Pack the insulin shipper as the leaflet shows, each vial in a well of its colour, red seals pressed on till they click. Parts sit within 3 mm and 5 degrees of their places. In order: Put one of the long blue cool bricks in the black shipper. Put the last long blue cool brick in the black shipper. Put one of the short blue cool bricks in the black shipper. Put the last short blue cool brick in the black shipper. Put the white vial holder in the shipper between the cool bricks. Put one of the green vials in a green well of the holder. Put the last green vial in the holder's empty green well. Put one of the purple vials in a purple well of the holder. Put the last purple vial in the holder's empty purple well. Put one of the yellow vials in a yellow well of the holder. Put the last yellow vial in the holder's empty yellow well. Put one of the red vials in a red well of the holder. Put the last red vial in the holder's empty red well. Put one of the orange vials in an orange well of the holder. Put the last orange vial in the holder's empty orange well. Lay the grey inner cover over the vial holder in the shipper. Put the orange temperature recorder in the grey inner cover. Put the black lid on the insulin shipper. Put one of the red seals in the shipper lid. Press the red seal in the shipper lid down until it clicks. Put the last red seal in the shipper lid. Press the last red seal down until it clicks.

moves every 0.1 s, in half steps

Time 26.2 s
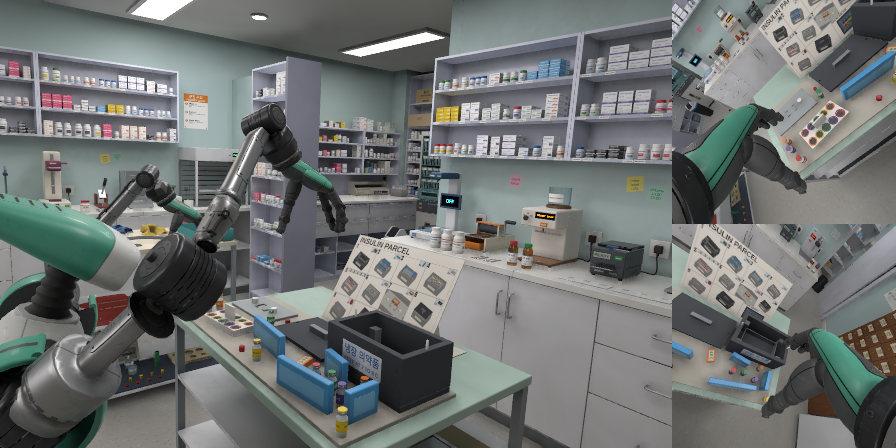C508 R490530477500600500588500548096t515488623i521606624m504606625r487607622l472604602e450538403 L401563575499600500412499453096t515512623i521394624m504394625r487393622l472396602e321575567

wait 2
Li501500500r500511501l500502501
Li502500500m501500500r500542494l502524507
Li502500500m502500500r502564467l506554496
Lr503552448l507561468
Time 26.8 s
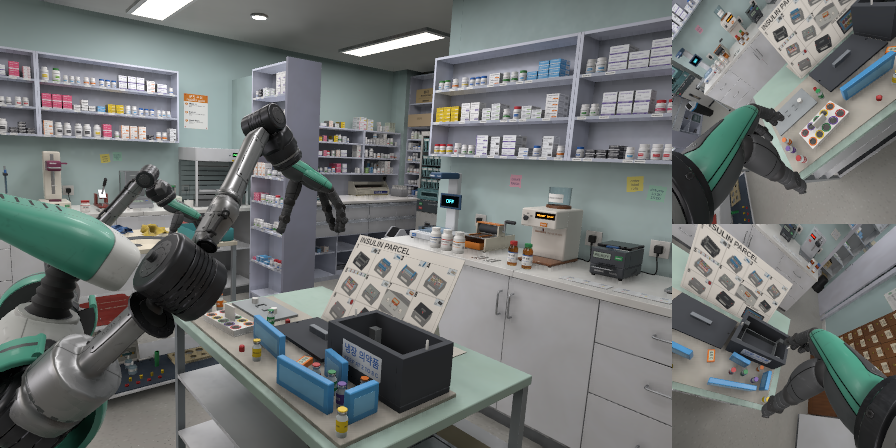C508 R490530477500600500588500548096t515488623i521606624m504606625r487607622l472604602e450538403 L401563575499600500412499453096t515512623i523395624m505394625r488436614l474422609e321575567

Lr502524456l504538454
Ll502512463
Lr500500495l500500483
Lr500499495
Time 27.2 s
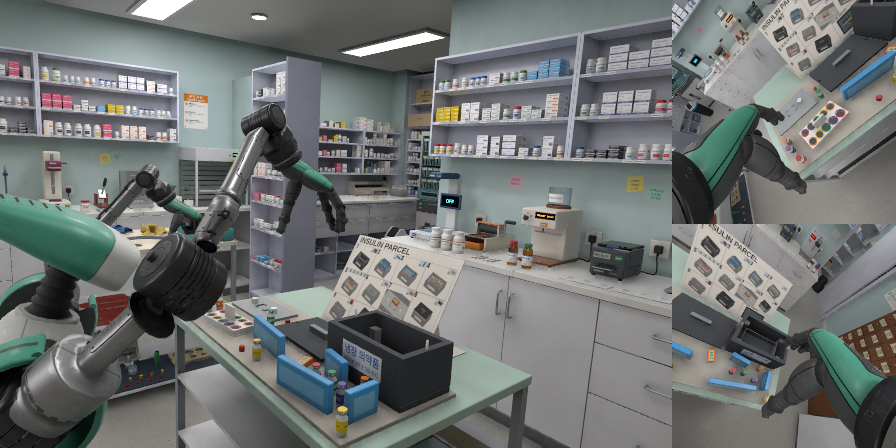C508 R490530477500600500588500548096t515488623i521606624m504606625r487607622l472604602e450538403 L401563575499600500412499453096t515512623i523394624m506394625r490460570l479461562e321575567

R497494499 L497494499r500500498
R495482498e498488501 L497482497r500500498e500490500
R494468496501500497500e496474500 L497470497501500497500r500500498e500476500
R494456496e491462499 L495460498r500500498e497464497
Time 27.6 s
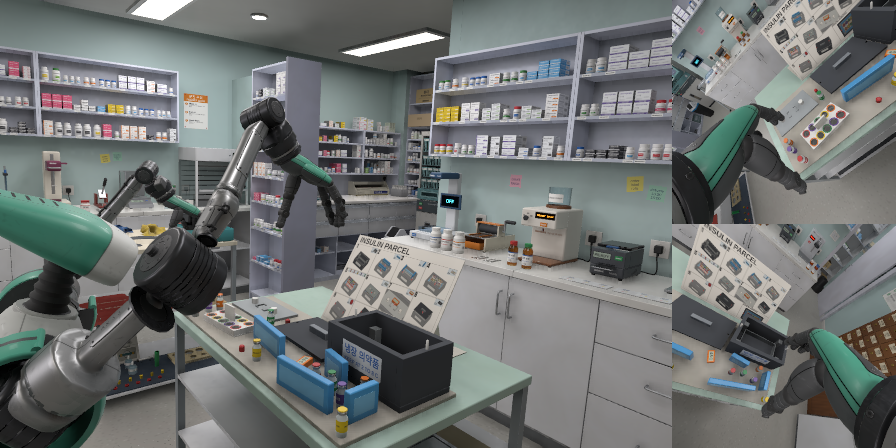C508 R490526476501600501588499548096t515488623i521606624m504606625r487607622l472604602e449535404 L401559575500600500412500453096t515512623i523394624m506394625r490460567l478461560e321572567

R494452496e487456505 L495452498e499456498
R496446500e484452508 L497446499e504452499
R501456502e487454505 L500454500e499454496
R503458501e487454501 L501458502e496454495
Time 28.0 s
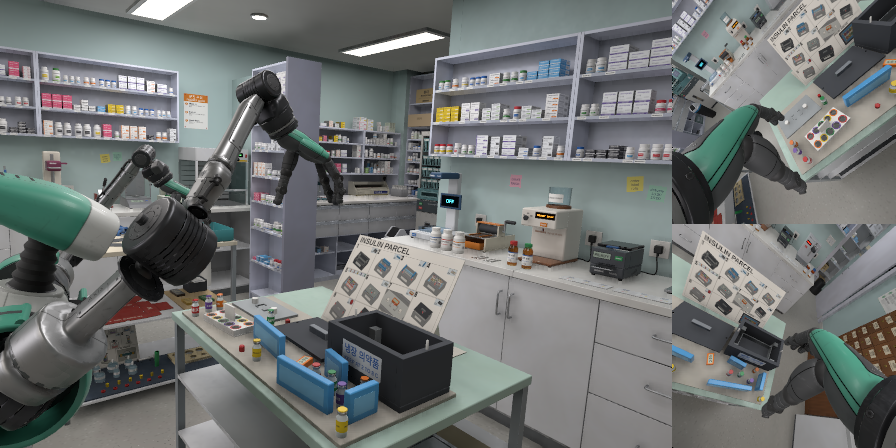C508 R489515476501600501588498548096t515488623i521606624m504606625r487607622l472604602e446524405 L400548574500600500412500453096t515512623i523394624m506394625r490460566l478461560e321562566

R500458500e487454501 L500458500e494454496
R500458500e487456501 L499460498e494454496
R500460500e487456501 L500460500e496456495
R502460499e488458502 L503460501e499458496
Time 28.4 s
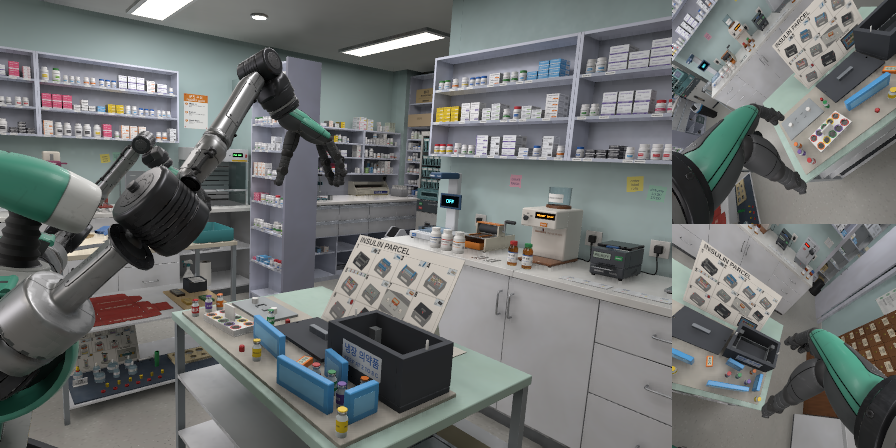C508 R489505476501600501588499548096t515488623i521606624m504606625r487607622l472604602e443514405 L399539574500600500412500453096t515512623i523394624m506394625r490460566l478461560e320552565

R503460501e489458504 L502458499e500458496
R503460501e488458502 L500460500e499458496
R500460500e488456502 L501460502e499458496
R500462500e488458502 L501462502e500460496
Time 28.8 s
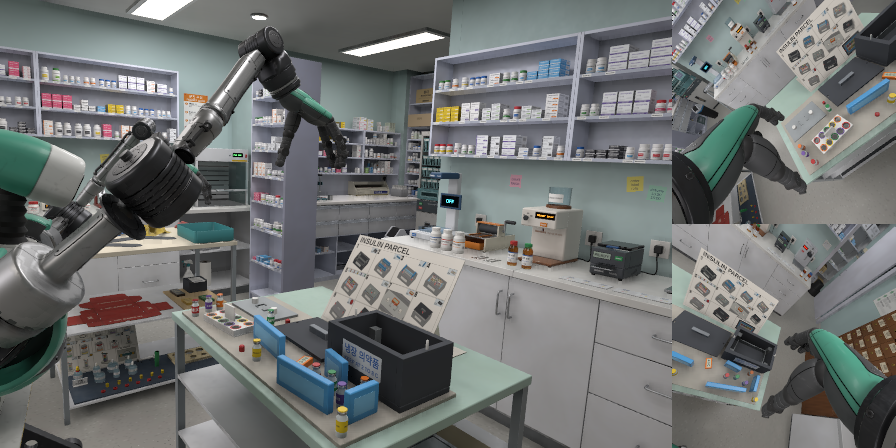C508 R489497476501600501588499548096t515488623i521606624m504606625r487607622l472604602e440505406 L400530574500600500412500453096t515512623i523394624m506394625r490460566l478461560e320543565

R503464501e489460506 L502462499e503462497
R503464501e490462508 L502464499e506464498
R503466501e491462505 L503466501e506466498
R503470501501500502500e493464503 L503468501501500502500e506470498
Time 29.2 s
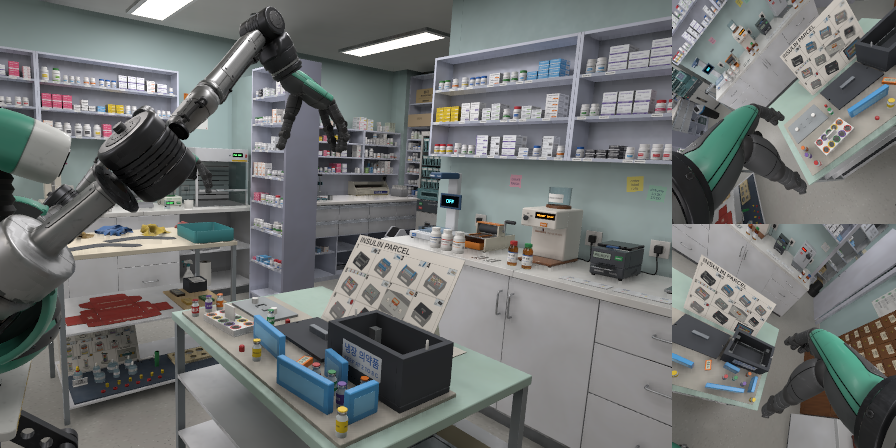C508 R489489476501600500588499548096t515488623i521606624m504606625r487607622l472604602e438496407 L400522575500600500412500453096t515512623i523394624m506394625r490460566l478461560e321536564

R503476501e497468499 L502474499e504472499
R504488500e501478497 L501486502e502484499
Re504492499 Le504498500
R503502501498500501500 L502502499498500501500
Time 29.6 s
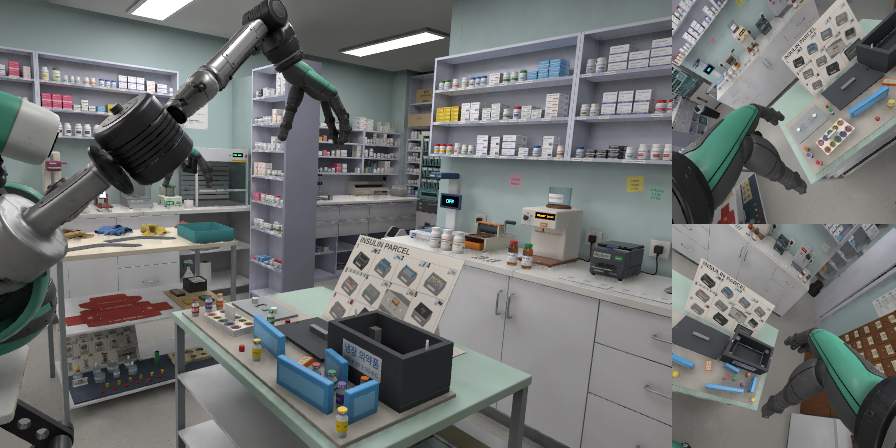C508 R490486476500600501588499548096t515488623i521606624m504606625r487607622l472604602e438492407 L400519575499600500412499453096t515512623i523394624m506394625r490460566l478461560e322532564

hold
hold
hold
L497496499 B501499500
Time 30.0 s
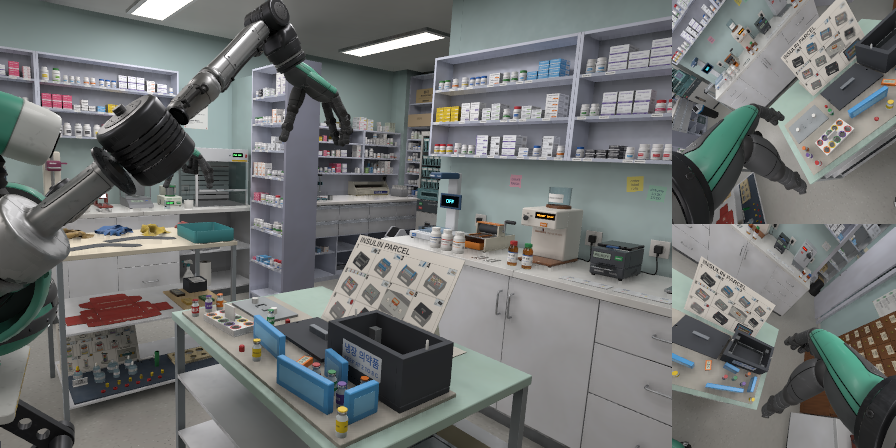C508 R490486477500600500588500548096t515488623i521606624m504606625r487607622l472604602e437492408 L401519575499600499412499453096t515512623i523394624m506394625r490460566l478461560e322532564

B505493498
B510484496
B517474493
B523465491
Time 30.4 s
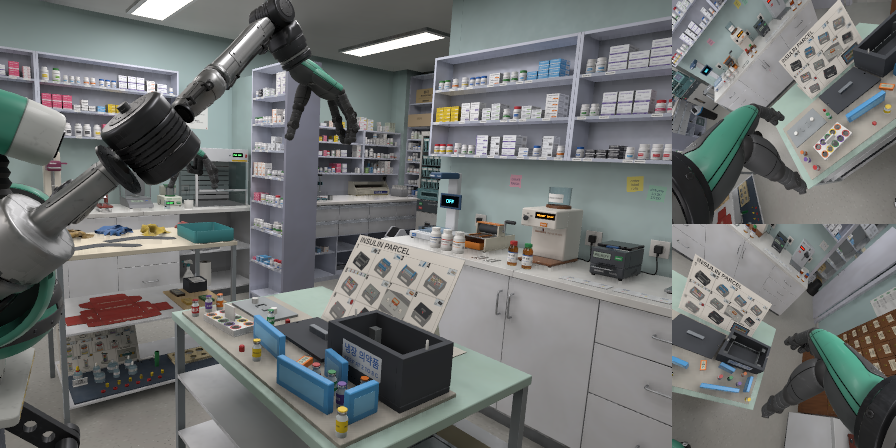C508 R495485473501600499588500547096t515488623i521606624m504606625r487607622l472604602e444492403 L407519572500600499411499454096t515512623i523394624m506394625r490460566l478461560e330532561

B527457489
B530452488
B533448487
B535446486
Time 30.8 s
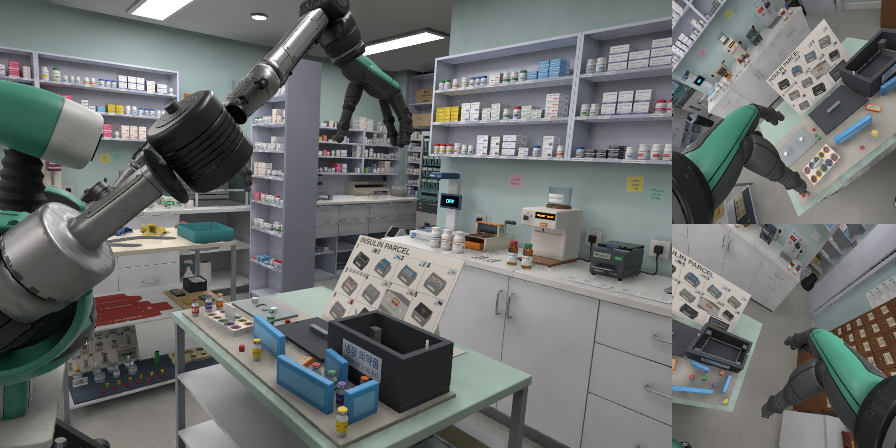C508 R519486454500600500590500544096t515488623i521606624m504606625r487607622l472604602e463492388 L435519556499600500409499458096t515512623i523394624m506394625r490460566l478461560e356532549

B535445486
B535446486
B533448487
B530453488
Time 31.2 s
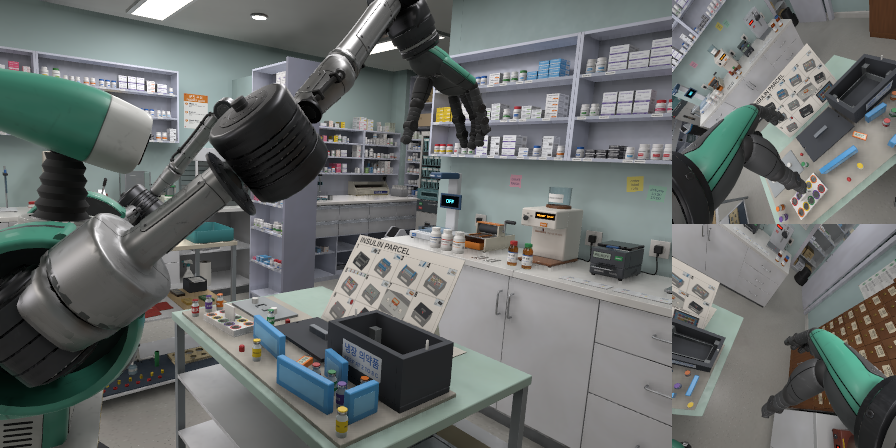C508 R545486433500600500592500540096t515488623i521606624m504606625r487607622l472604602e485492369 L465519539499600500408499461096t515512623i523394624m506394625r490460566l478461560e385532535

B526460489
B521468491
B515476494
B509485496
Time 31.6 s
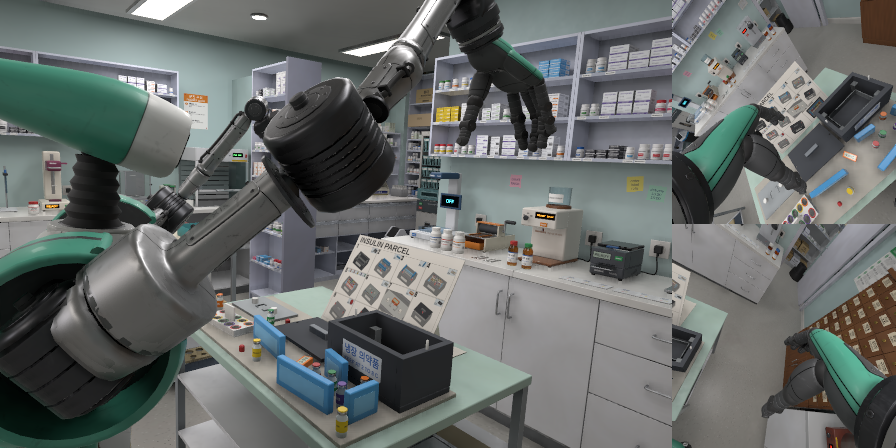C508 R561486418500600500593500537096t515488623i521606624m504606625r487607622l472604602e499492357 L483519526498600500407499464096t515512623i523394624m506394625r490460566l478461560e403532525

hold
hold
hold
hold
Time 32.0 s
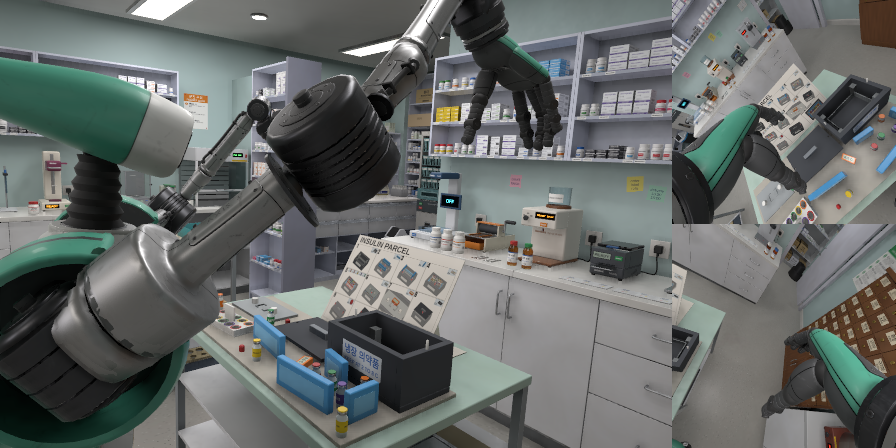C508 R560486418500600500593500537096t515488623i521606624m504606625r487607622l472604602e500492356 L483519526499600500407499464096t515512623i523394624m506394625r490460566l478461560e405532524

hold
hold
hold
hold
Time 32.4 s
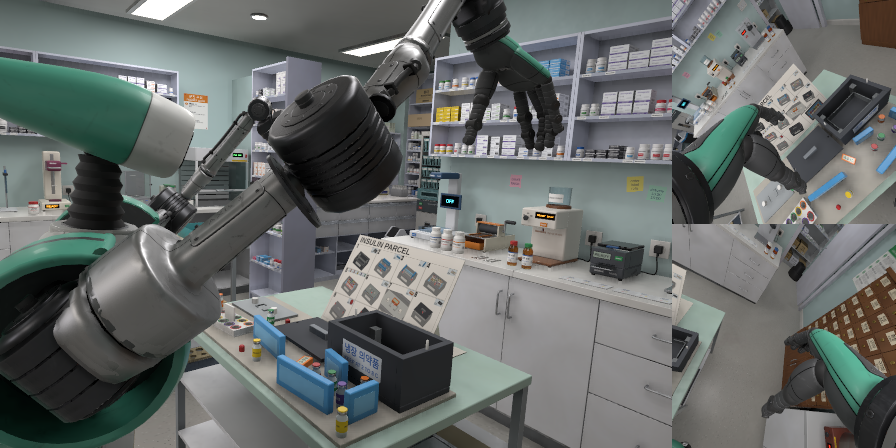C508 R561486417500600500593500537096t515488623i521606624m504606625r487607622l472604602e500492356 L484519525499600500407499464096t515512623i523394624m506394625r490460566l478461560e405532524

hold
L491526505500498500500t500497501i501506501m500503500
L486556508500496500500t500491501i501512501m500509500
L477584513499494498500t500488501i500514501m500512500
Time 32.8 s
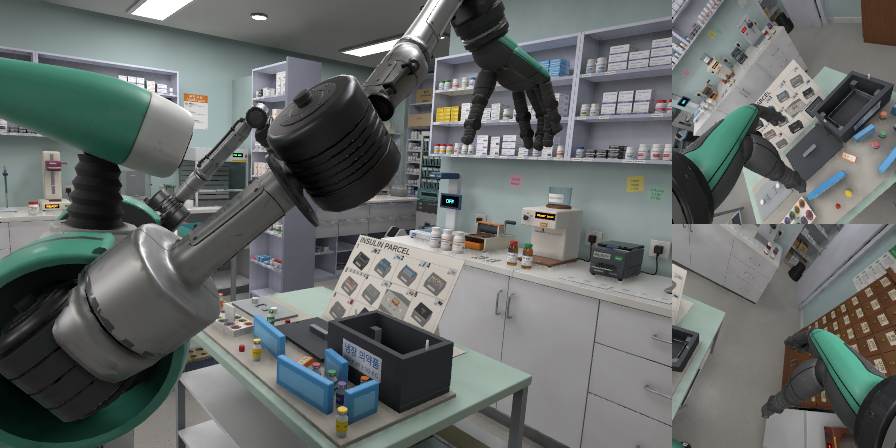C508 R561486418500600500593500537096t515488623i521606624m504606625r487607622l472604602e500492356 L482525527499600500407499463094t515509624i524401625m506397625r490460566l478461560e399534524

L470604518501494497500t500488500i500512500m500512500
L465616520501494497500t500489500i500511500m500512500
L465618520499492498500t500487500i500511500m500512500
L467618519499492498500t500486500i500512500m500512500e410484459
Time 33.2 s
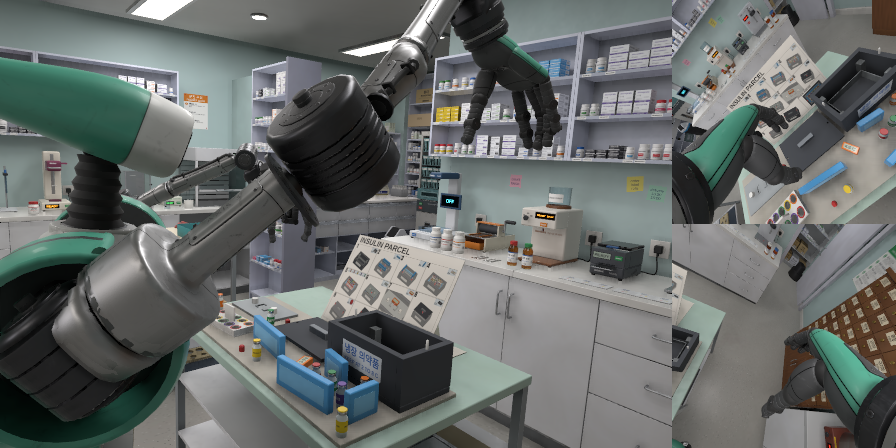C508 R561486418500600500593500537096t515488623i521606624m504606625r487607622l472604602e500492356 L475549531500600500409500458063t515494624i524416626m506413625r490460566l478461560e374533518

L468618518501492497500t500488500i500512500m500512500
L469618520501492497500t500490500i500512500m500512500
L469618520501492497500t500491500i500506500m500511500
L468616518501492497500t500492500i500504500m500505500
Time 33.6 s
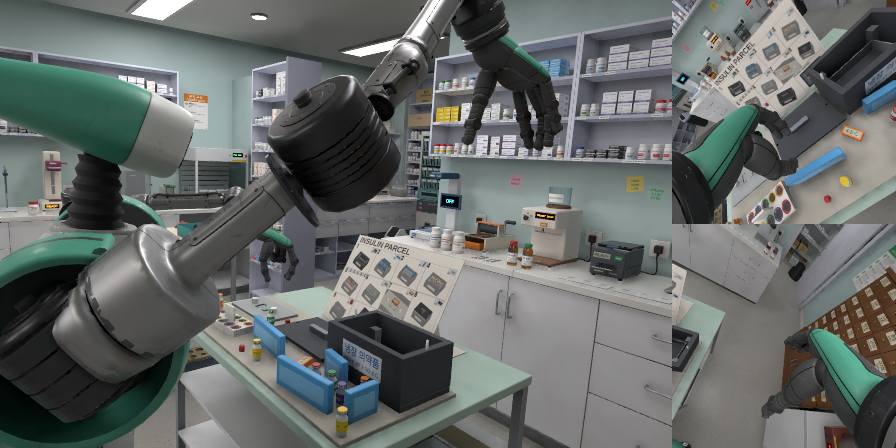C508 R561486418500600500593500537096t515488623i521606624m504606625r487607622l472604602e500492356 L468576535502600501412502453035t515480624i524430626m506428625r490460566l478461560e362529510

L470610516502494499500t500497500m501504500
L479588512500496500500t500501500m500501500
L488562509499496498500t500495499i500504499m500505499r500500499l501499499
L493534505t500498500i500500499m500501500r500499500
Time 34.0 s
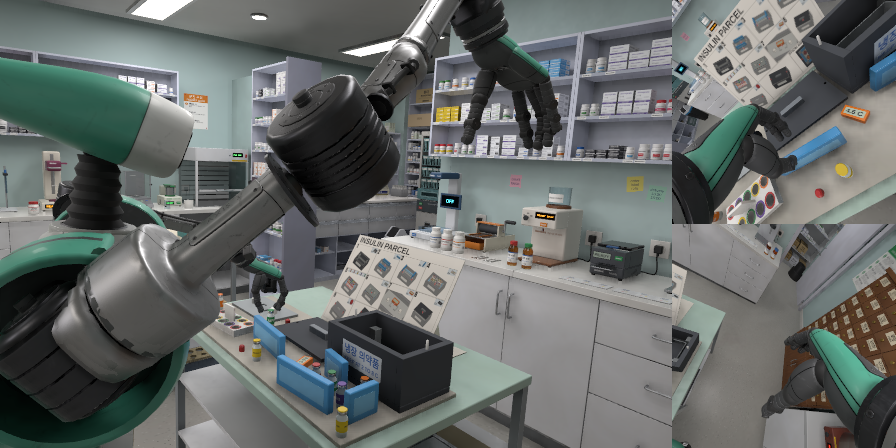C508 R561486418500600500593500537096t515488623i521606624m504606625r487607622l472604602e500492356 L463595538503600501414503449029t515476624i524432625m506432625r490460566l478461560e360527509

Lt500495499i500502499m500502499
Lt500501500i500498500m500498500r500500501
hold
hold
Li500499501
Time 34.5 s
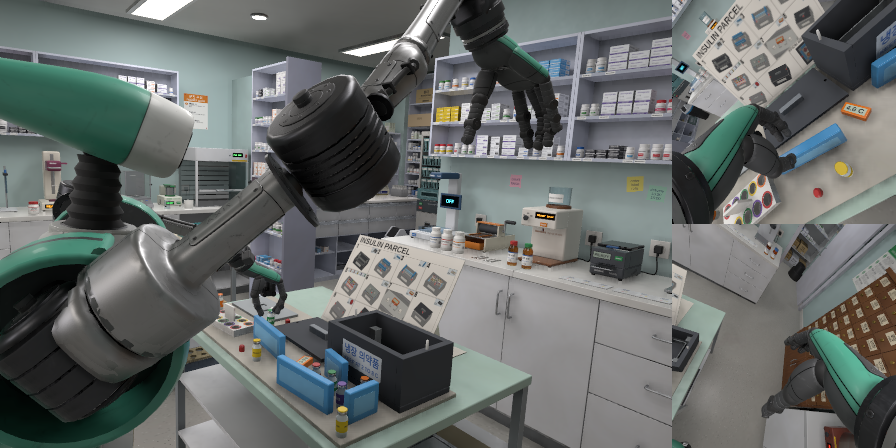C508 R561486418500600500593500537096t515488623i521606624m504606625r487607622l472604602e500492356 L463597538503600501414503449027t515474624i524432625m506432625r490460566l479461559e360527509

hold
L502498499
hold
hold
hold
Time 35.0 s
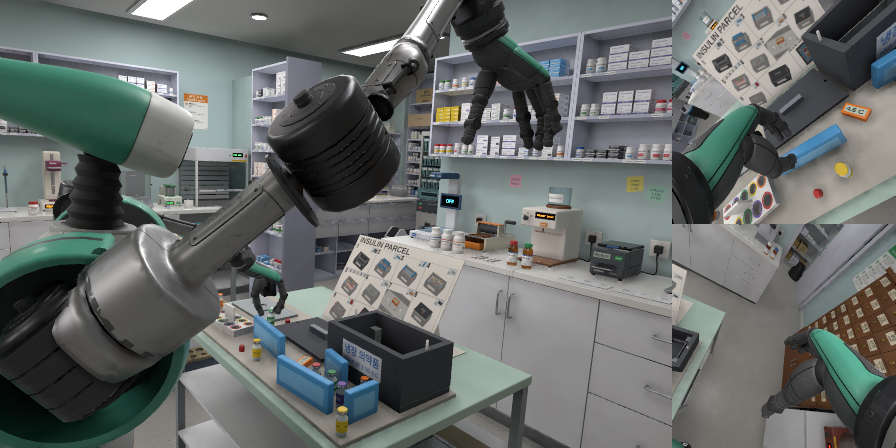C508 R561486418500600500593500537096t515488623i521606624m504606625r487607622l472604602e500492356 L463597538503600501414503449028t515475624i524431626m506432625r490460566l479461559e360527509

L499526498
L499552498e510512509
L499550498
L500532500
